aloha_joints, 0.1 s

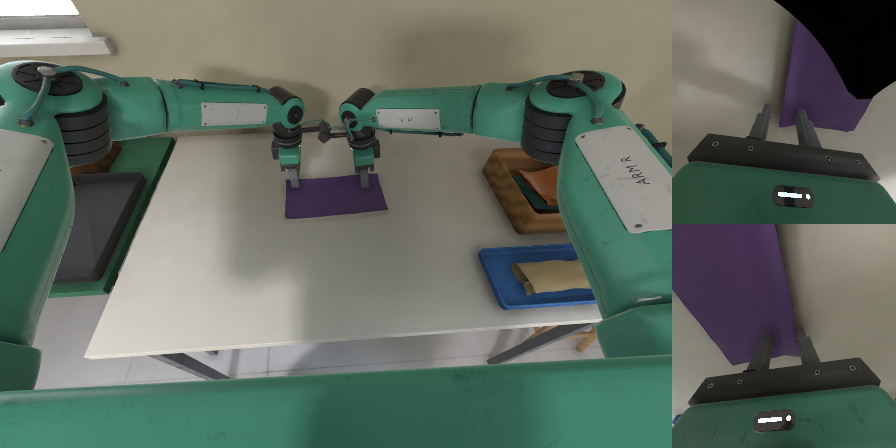R joints 91 16 -112 68 -85 76 -39, 702 -110 21, -1 -12 -99, 100 1 -1, 36. L joints 95 14 -118 67 106 -67 -40, 708 81 26, 0 0 -100, -100 -1 0, 36. Torso joints 571. Head -3 53. Camera 132 -4 573, 60 -3 -80, -5 -100 0
[1.658, 0.242, -2.063, 1.172, 1.847, -1.169, -0.705, 0.33, 1.593, 0.276, -1.955, 1.188, -1.485, 1.327, -0.674, 0.33, 0.571, -0.050, 0.923]

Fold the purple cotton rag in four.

[1.650, 0.230, -2.055, 1.134, 1.852, -1.181, -0.727, 0.38, 1.588, 0.263, -1.950, 1.152, -1.479, 1.332, -0.696, 0.38, 0.571, -0.049, 0.923]
